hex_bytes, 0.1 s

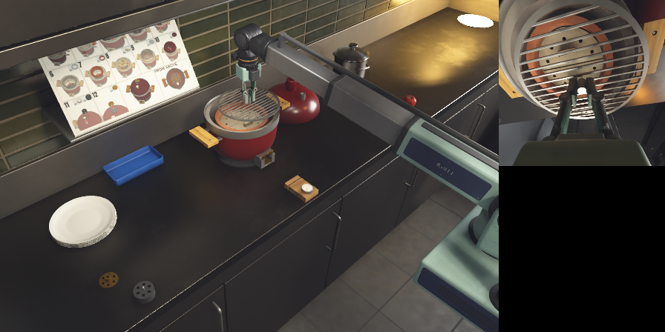R -3 802 1299, 0 100 0, 85 -1 53, 15. Base. Camera 1028, 0 65 76, 100 0 0

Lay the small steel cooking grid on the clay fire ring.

8057E985B800800800FEB800800800
